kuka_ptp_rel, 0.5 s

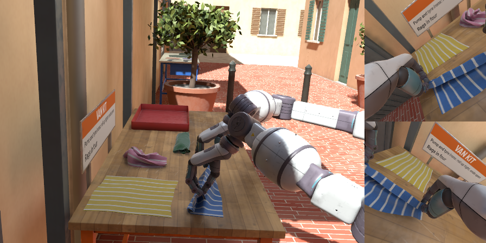R joints 129 42 -82 102 60 -81 63, 843 -133 940, 1 0 -100, 100 -5 1, 0, tips 23 52 151, 30 71 155, 6 66 153. L joints 121 38 -72 95 59 -80 48, 880 117 942, 1 1 -100, -99 11 -1, 0, tips 23 -54 150, 30 -71 154, 6 -66 152. Torso joints 270. Base. Camera 963 1219 1459, -1 -97 -26, -100 -1 4

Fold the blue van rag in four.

R: PTP_REL {A1 2.25, A2 -1.77, A3 -0.32, A4 -3.85, A5 1.57, A6 -1.29, A7 0.03}
L: PTP_REL {A1 1.97, A2 -3.11, A3 0.51, A4 -7.75, A5 3.41, A6 2.21, A7 -7.53}
L: GRIP(0.5)
